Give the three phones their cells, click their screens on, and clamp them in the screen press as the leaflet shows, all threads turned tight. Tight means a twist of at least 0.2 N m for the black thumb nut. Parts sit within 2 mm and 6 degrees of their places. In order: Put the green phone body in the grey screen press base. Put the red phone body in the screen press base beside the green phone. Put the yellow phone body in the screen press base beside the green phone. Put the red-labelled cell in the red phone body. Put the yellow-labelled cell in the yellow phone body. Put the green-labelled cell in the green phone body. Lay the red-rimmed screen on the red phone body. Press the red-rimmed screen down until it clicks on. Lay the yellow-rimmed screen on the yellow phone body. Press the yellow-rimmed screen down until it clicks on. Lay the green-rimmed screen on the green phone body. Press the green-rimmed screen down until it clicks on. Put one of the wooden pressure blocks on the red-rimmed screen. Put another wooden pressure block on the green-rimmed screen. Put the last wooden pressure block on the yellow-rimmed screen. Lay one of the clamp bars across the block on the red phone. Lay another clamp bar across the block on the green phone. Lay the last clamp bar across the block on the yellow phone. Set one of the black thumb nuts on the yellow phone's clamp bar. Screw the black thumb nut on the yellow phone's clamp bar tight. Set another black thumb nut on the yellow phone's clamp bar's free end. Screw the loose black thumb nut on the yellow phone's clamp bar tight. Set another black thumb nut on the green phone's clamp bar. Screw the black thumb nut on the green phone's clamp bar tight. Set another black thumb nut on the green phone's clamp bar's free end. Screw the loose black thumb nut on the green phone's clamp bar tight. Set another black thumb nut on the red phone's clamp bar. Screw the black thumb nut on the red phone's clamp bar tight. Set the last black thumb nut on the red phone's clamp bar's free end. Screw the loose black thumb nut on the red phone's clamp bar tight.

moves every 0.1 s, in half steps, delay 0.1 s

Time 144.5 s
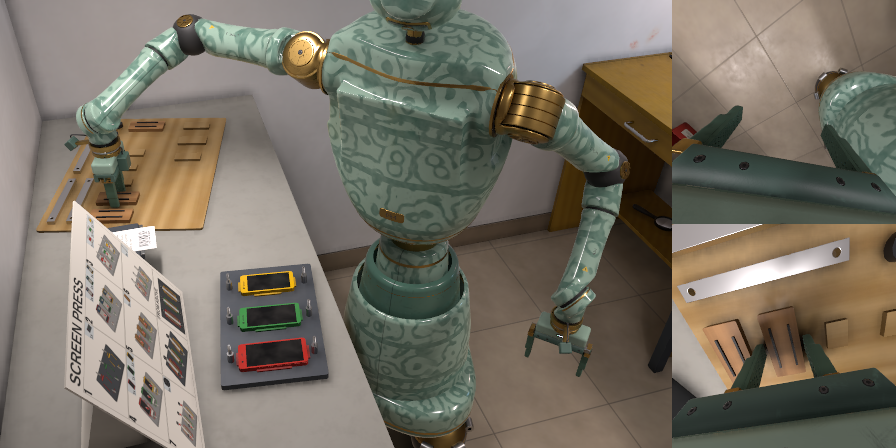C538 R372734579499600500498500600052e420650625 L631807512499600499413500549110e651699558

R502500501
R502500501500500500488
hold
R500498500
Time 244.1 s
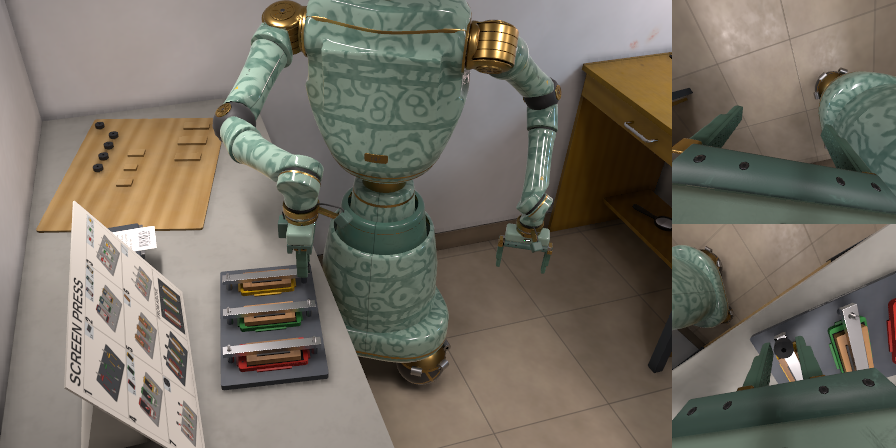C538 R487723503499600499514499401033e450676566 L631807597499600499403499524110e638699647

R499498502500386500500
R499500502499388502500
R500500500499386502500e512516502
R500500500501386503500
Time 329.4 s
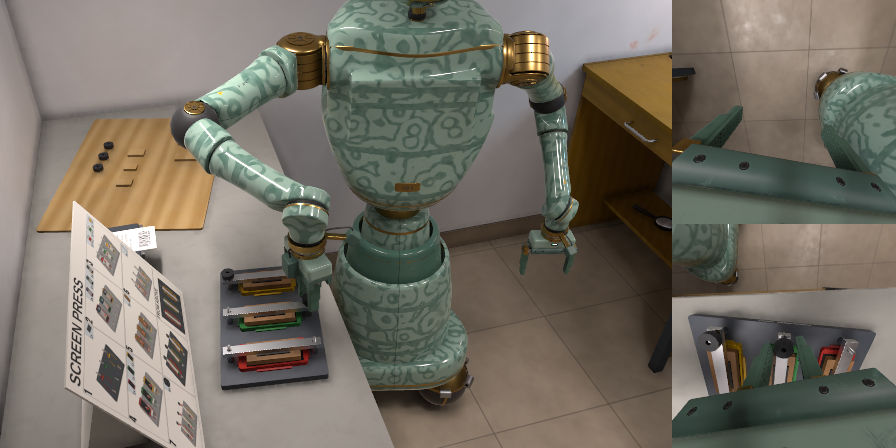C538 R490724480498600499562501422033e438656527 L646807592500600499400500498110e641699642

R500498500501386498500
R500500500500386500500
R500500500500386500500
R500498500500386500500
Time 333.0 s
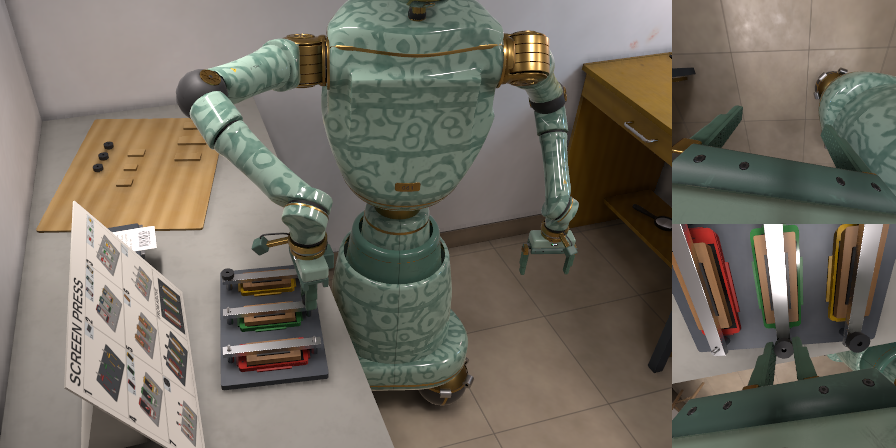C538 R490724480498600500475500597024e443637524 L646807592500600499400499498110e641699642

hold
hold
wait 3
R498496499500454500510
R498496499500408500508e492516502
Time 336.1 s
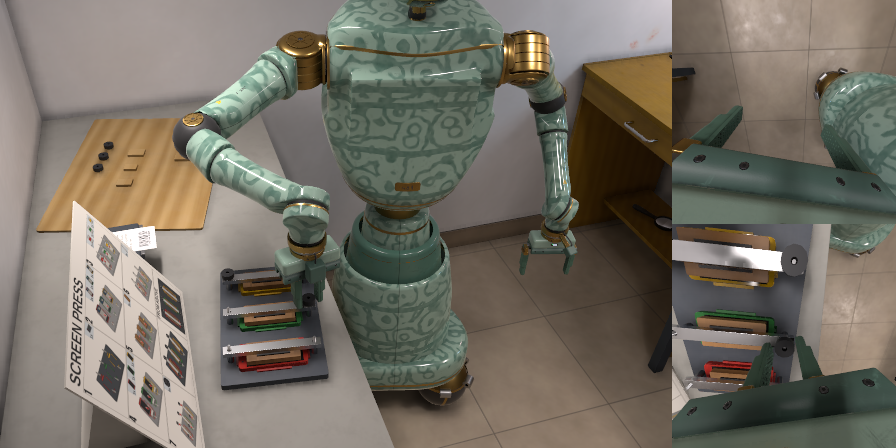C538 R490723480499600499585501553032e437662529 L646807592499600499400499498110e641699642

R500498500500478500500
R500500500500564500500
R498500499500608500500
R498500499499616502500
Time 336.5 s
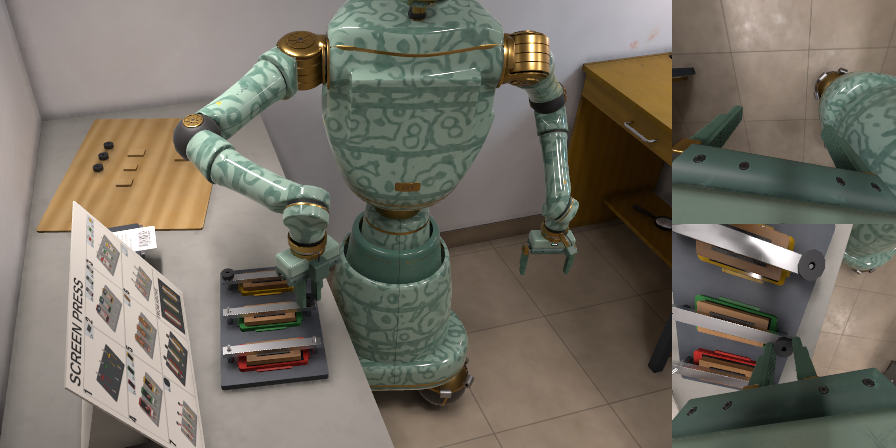C538 R490723480499600499591501543024e437662529 L646807592500600499400499498110e641699642

R498500499497616501500
R500500500497614501500
R499500502498614499500
R499500502500614500500e503476495
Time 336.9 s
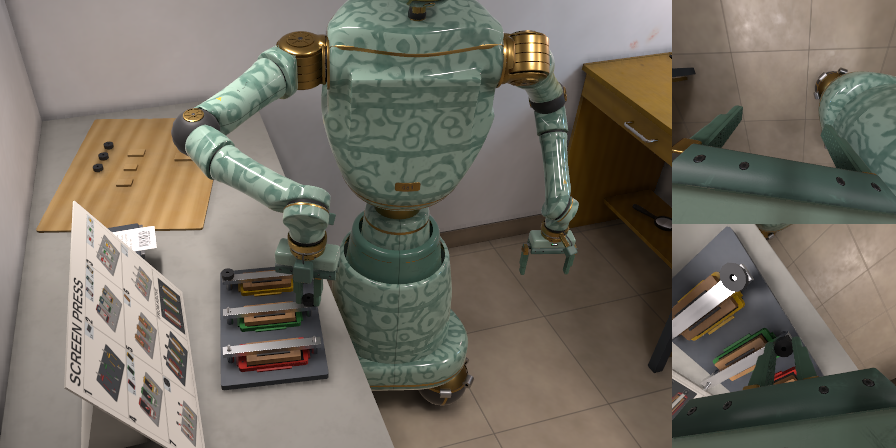C538 R490723480499600499592501461024e437658528 L646807592500600499400500498110e641699642

R500500500500614500500
R500500500499614502500
R500500500499614502500
R500500500498614499500
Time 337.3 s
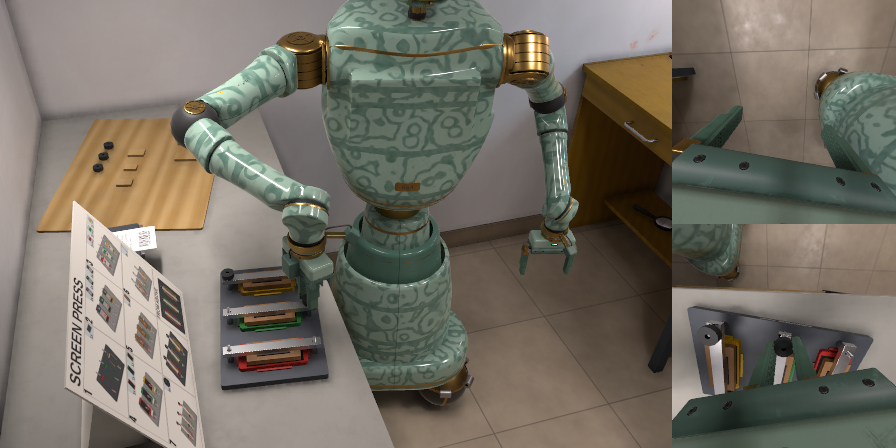C538 R490723480498600499542500409024e438655527 L646807592500600499400500498110e641699642

R500500500498614499500
R500500500497614501500
R501500498499614502500
R501500498497614501500e507476495
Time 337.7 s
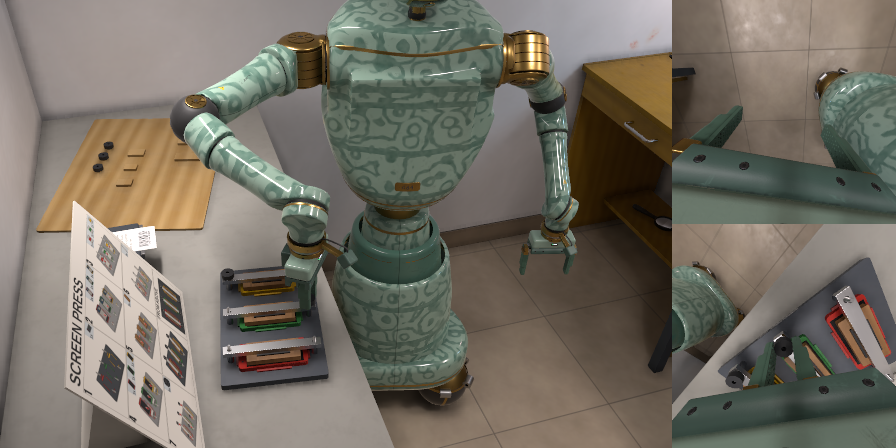C538 R490723480499600499460499408024e438651527 L646807592500600499400499498110e641699642

R501500498497614501500
R501500498498614499500
R501498498498614499500
R499498497497614501500
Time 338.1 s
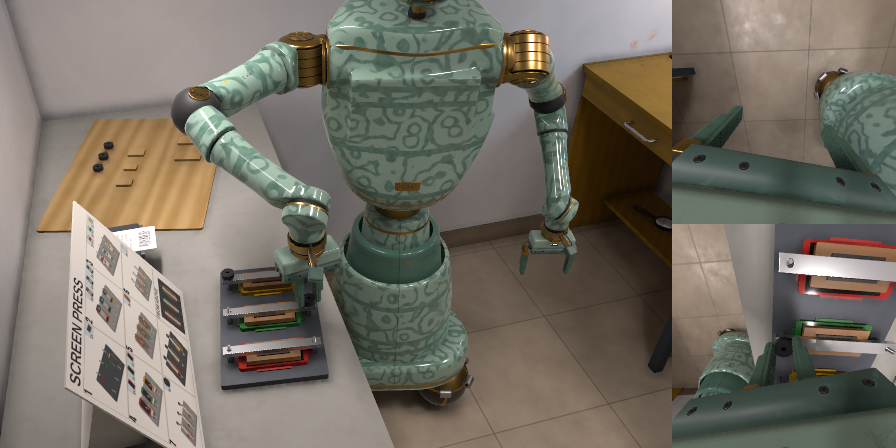C538 R490723480499600499402499478024e439646526 L646807592500600499400499498110e641699642

R499498497497614501500
R499498497497614501500
R499498497497614501500e512472495
R498498499497614501500
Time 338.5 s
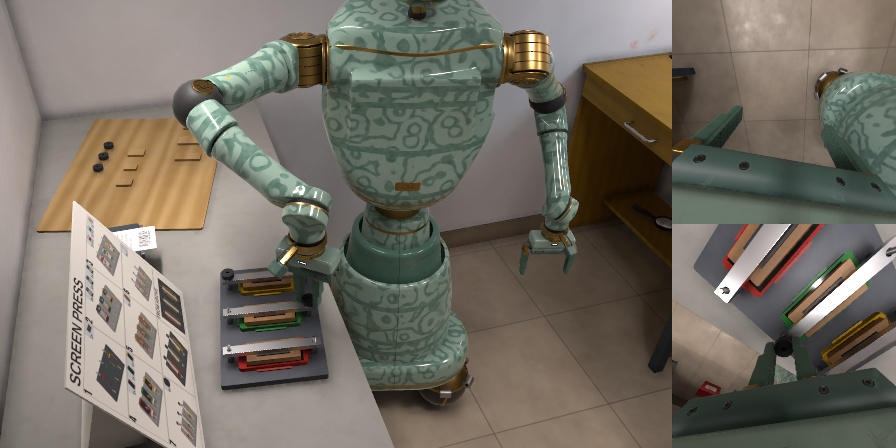C538 R490723480499600499413499548024e440643526 L646807592500600499400499498110e641699642

R498498499497614501500
R498498499499600502509
R498498499500522500500
R500498500500436500500
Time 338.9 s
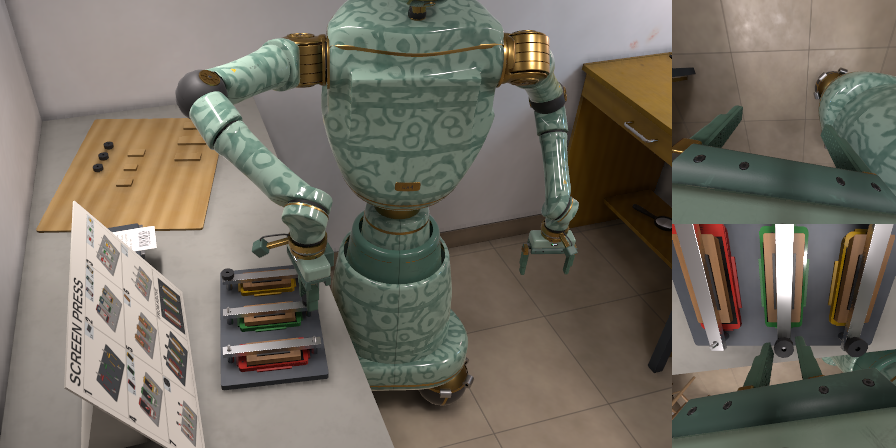C538 R490723479499600500462500593033e443638525 L646807592499600499400499498110e641699642

R499500502500394500500
R500500500500386500500
R500500500500386500500e491516504
R500500500502386501500
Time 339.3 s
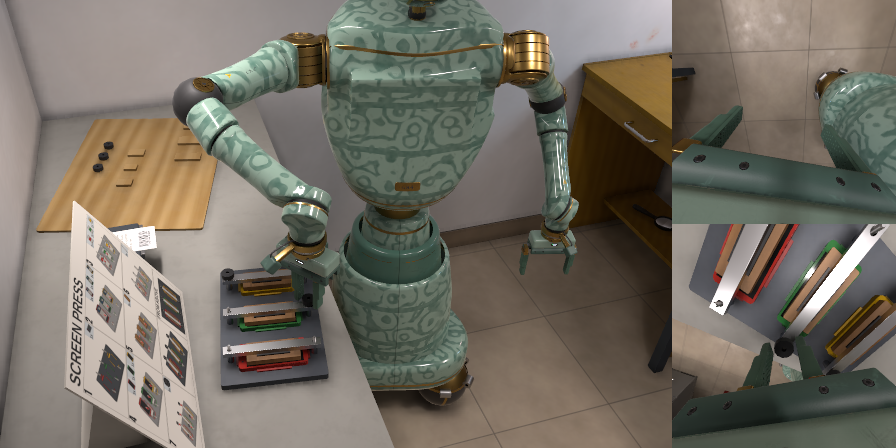C538 R490723480499600499412499547033e441642525 L646807592500600499400499498110e641699642

R500500500502386501500
R500500500503386499500
R499500502503386499500
R500498500500386500500
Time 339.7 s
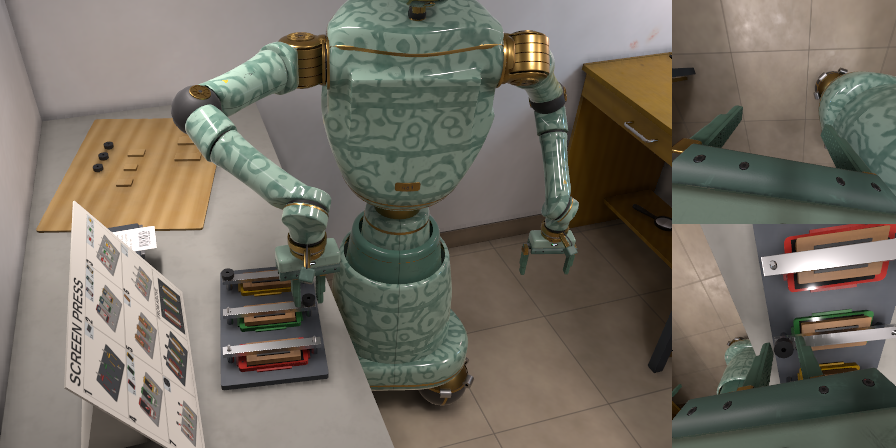C538 R490723480499600500410499456033e439647526 L646807592500600499400500498110e641699642

R500498500500386500500
R500500500500386500500
R500500500502386501500
R500498500502386501500e500512500
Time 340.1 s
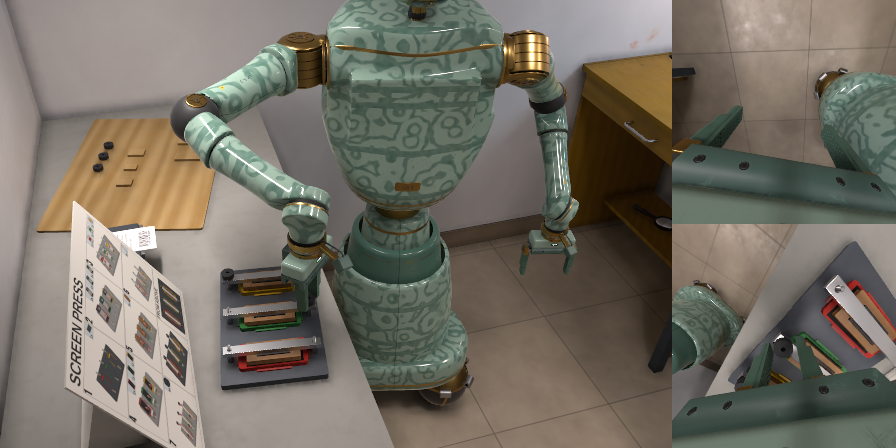C538 R490723479499600499463499407033e438651527 L646807592500600499400499498110e641699642

R500498500500386500500
R499500502501386498500
R501500503503386499500
R500500500502386501500
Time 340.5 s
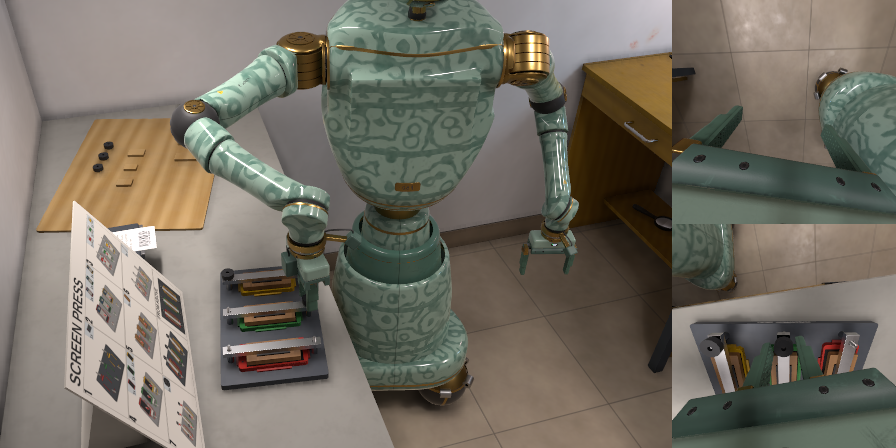C538 R490723480499600499545500411033e437654528 L646807592500600499400500498110e641699642

R500500500500386500500
R500500500500386500500
R500498500500388500500e499510502
R500498500500388500500
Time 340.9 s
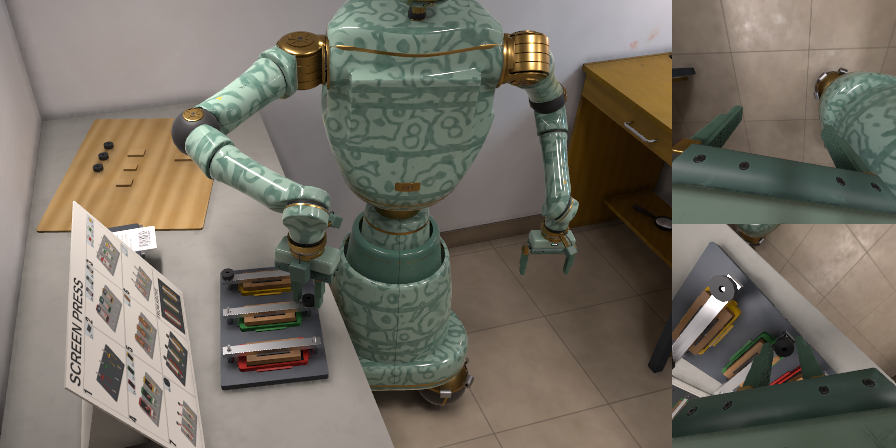C538 R490723480499600499599501483033e437659528 L646807592500600499400500498110e641699642

R500500500502386501500
R500500500502386501500
R500498500501386498500
R499500502501394498500
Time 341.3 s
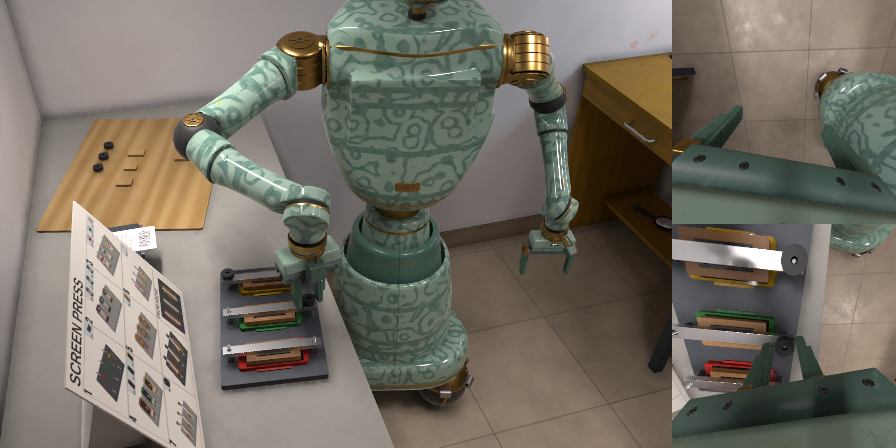C538 R490723479498600499585502553033e437662528 L646807592500600499400499498110e641699642

R499500502500432500500
hold
R502498501500496500500
hold
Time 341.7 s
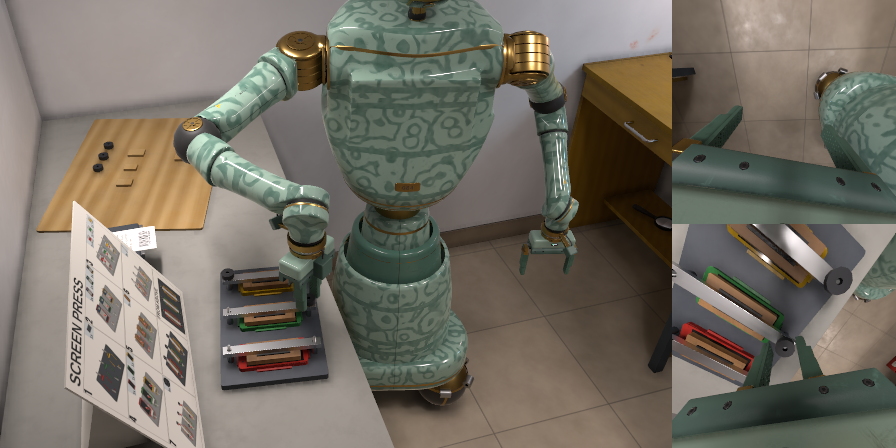C538 R490723480499600499556502583033e437664529 L646807592500600499400499498110e641699642

R500500500500508500489
R500500500500548500500
R498500499499590502500
R498500499497610501500
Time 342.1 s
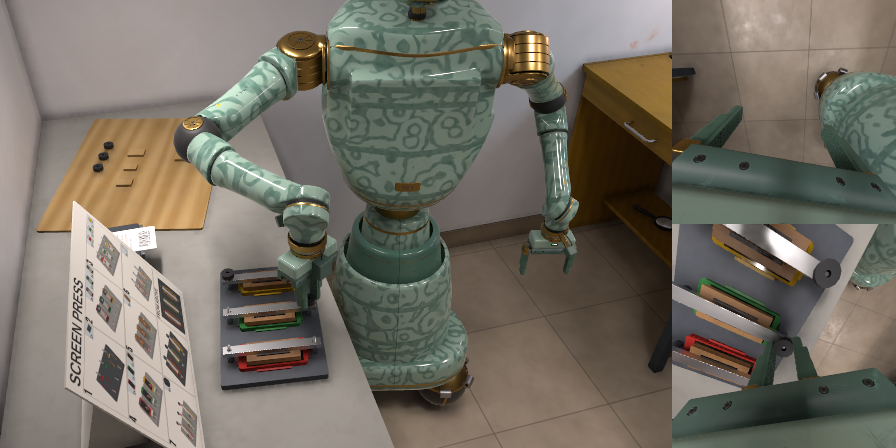C538 R490723480499600499580501560025e437663529 L646807592500600499400499498110e641699642

R498500499497612501495e499476497
R498500499498614499500
R498500499500616500500
R500500500500614500500
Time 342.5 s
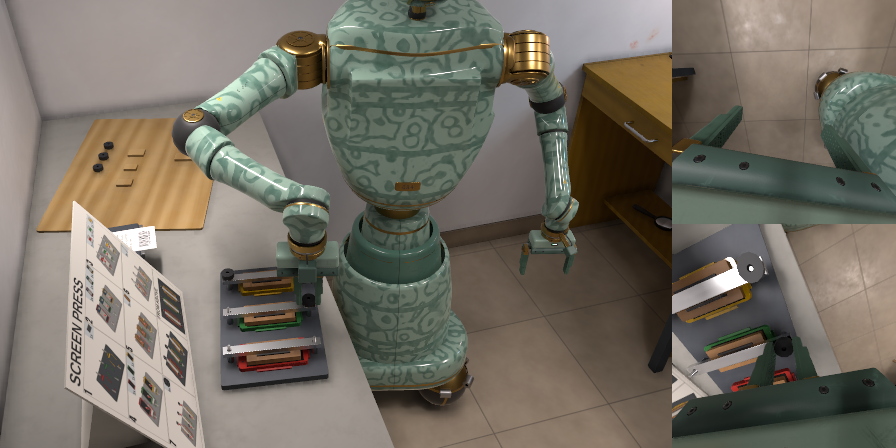C538 R490723480499600499600501491025e437659528 L646807592499600499400499498110e641699642

R500500500497614501500
R500500500497614501500
R500500500500614500500
R500500500500614500500
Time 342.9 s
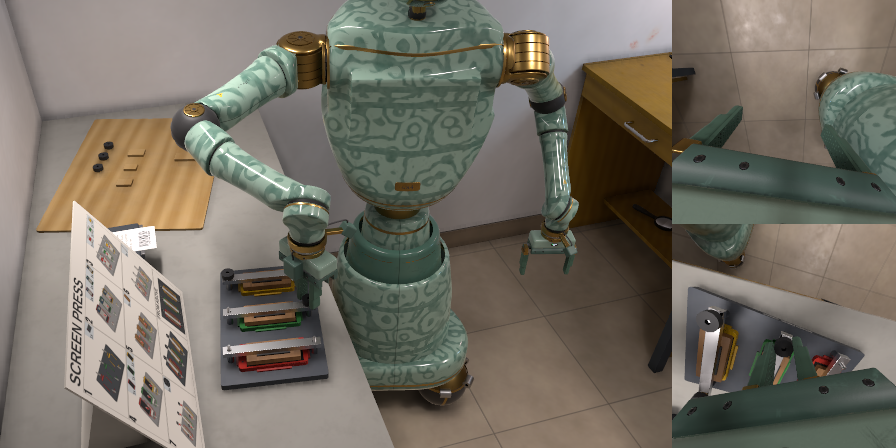C538 R490723480499600499560500420025e437656528 L646807592500600499400499498110e641699642

R500500500497614501500e502476496
R500500500497614501500
R500500500498614499500
R500498500498614499500
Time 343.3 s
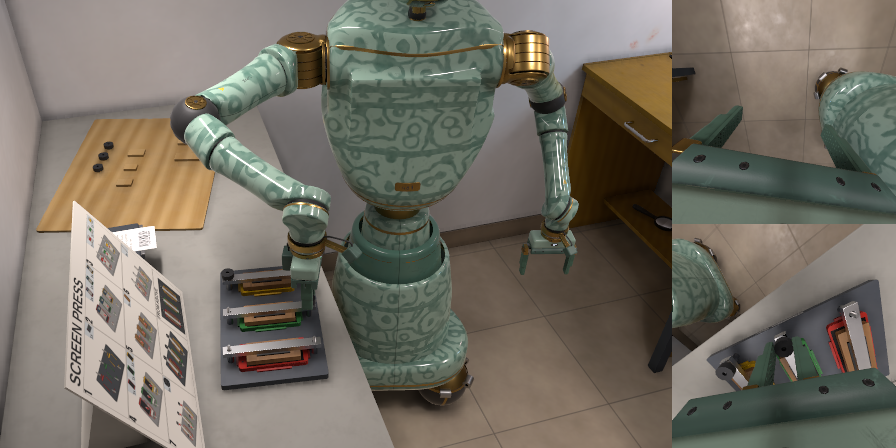C538 R490723480499600499481499402025e438652527 L646807592500600499400499498110e641699642

R500498500497614501500
R500498500499614502500
R500498500500614500500
R500498500498614499500e506472497
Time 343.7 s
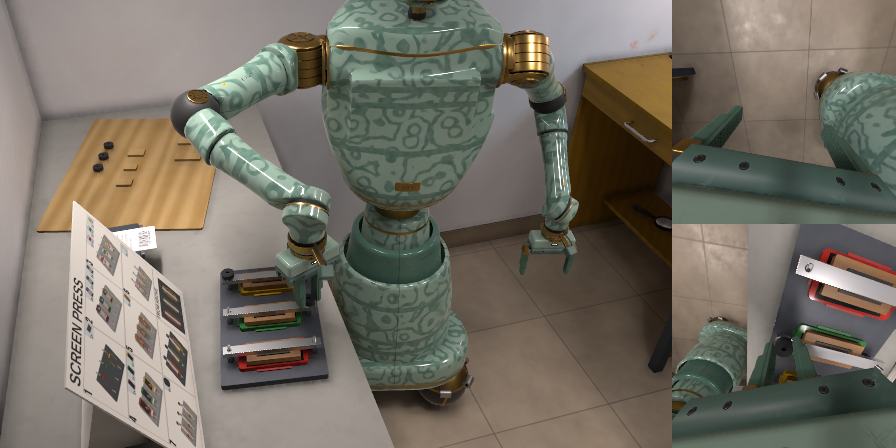C538 R490723480499600500414499449025e439648526 L646807592500600499400500498110e641699642

R498498499497614501500
R498498499497614501500
R498498499499614502500
R498498499499614502500
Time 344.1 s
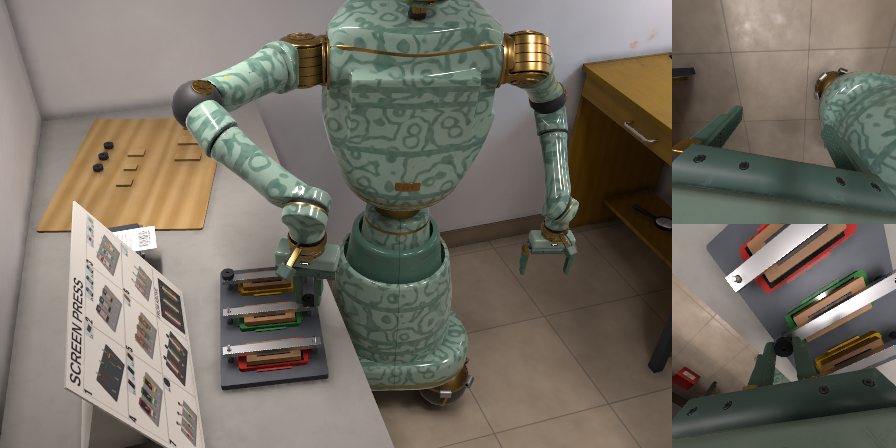C538 R490723480499600499404499530025e440643526 L646807592500600499400499498110e641699642

R498498499497614501500
R498498499497614501500
R498498499499602502510
R500498500500534500507
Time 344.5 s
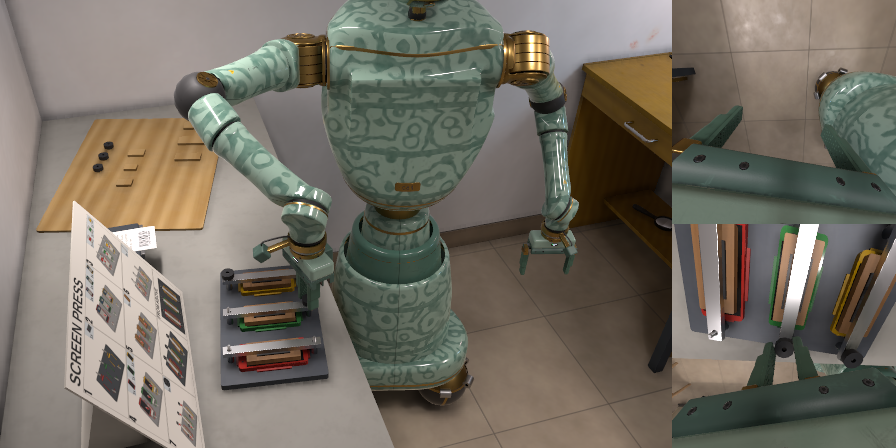C538 R490723480499600499456500590026e442639525 L646807592500600499400500498110e641699642

R502498501500458500500
R501500503501420498500
R499500502500412500500
R500500500502412501500
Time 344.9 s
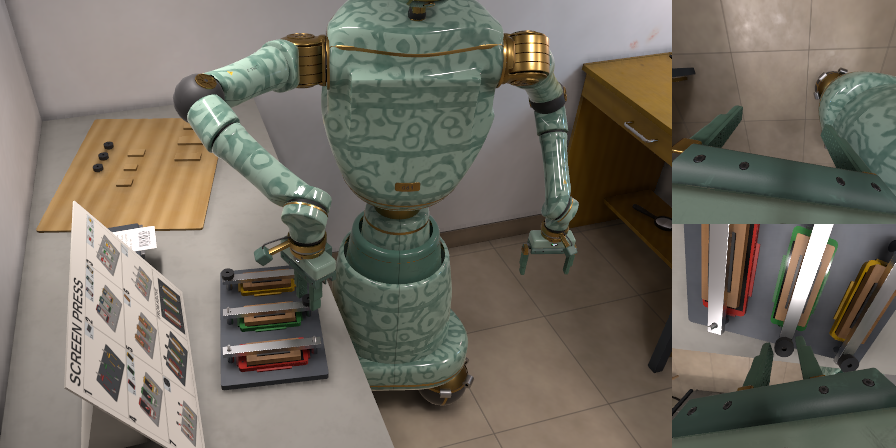C538 R490723480499600499433500574033e442640525 L646807592500600499400499498110e641699642

R500500500502424501488e497510501
R500500500500486500500
R500500500498552499500
R500500500500588500500
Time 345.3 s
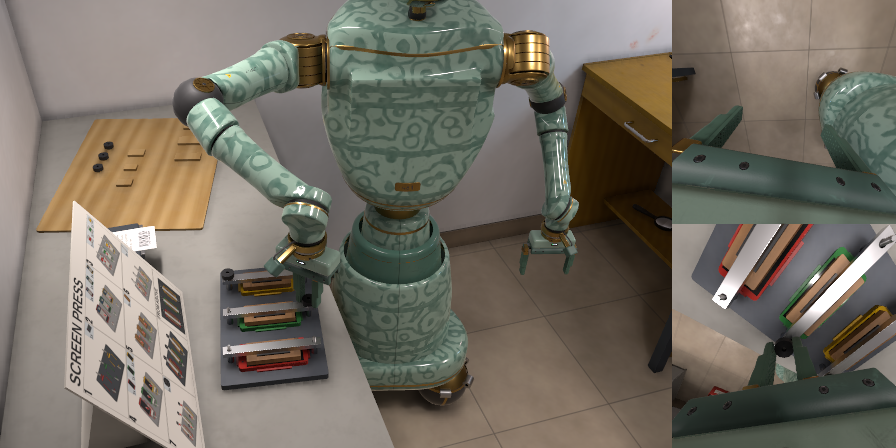C538 R490723480499600499419500559024e441641525 L646807592500600499400500498110e641699642

R500500500500590500496
R500500500500558500504
hold
R500498500500506500500
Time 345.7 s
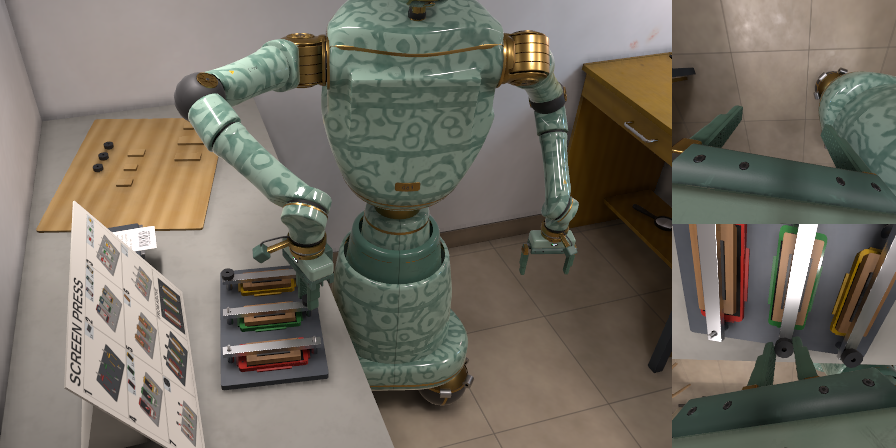C538 R490723480499600499450500586025e442639525 L646807592500600499400500498110e641699642

hold
hold
R500498500499532502500
R500498500499558502500
R502498501498546499500
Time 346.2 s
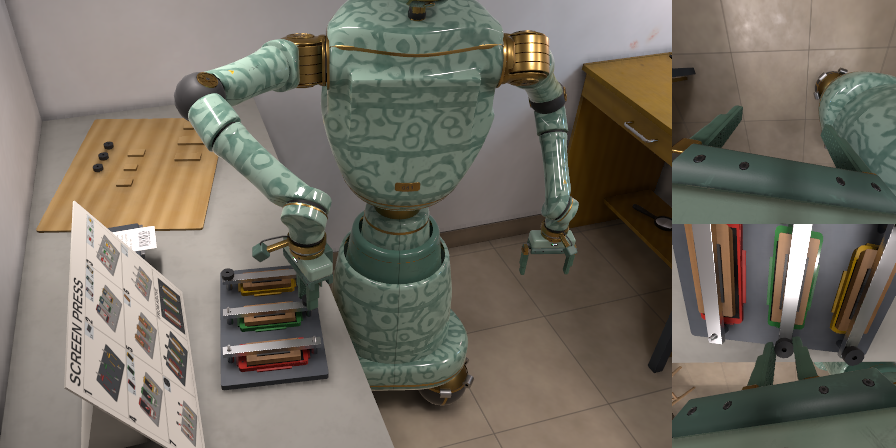C538 R490723480498600499463500593025e443638525 L646807592500600499400500498110e641699642

R502498501498518499510
R500498500500504500508
R500500500
hold
